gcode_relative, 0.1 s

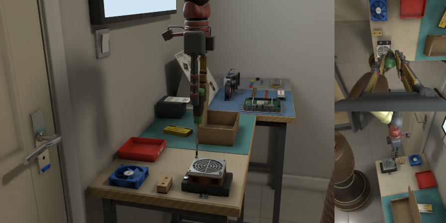R 560 -51 254, 1 0 -100, 32 -95 0, 31. Camera 104 754 506, 54 -78 -30, -83 -56 -3

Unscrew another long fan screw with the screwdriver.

G91 G1 X0.6 Y-0.3 Z-3.5 A0.0 B0.1 C1.7 S19.4
